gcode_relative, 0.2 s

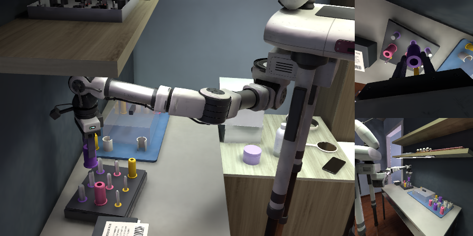R 638 503 954, 1 1 -100, 84 -55 0, 36. Base. Camera -20 1201 1555, 41 -79 -46, -88 -47 3

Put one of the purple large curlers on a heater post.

G91 G1 X1.0 Y2.4 Z-11.2 A0.0 B0.0 C0.0 S26.6
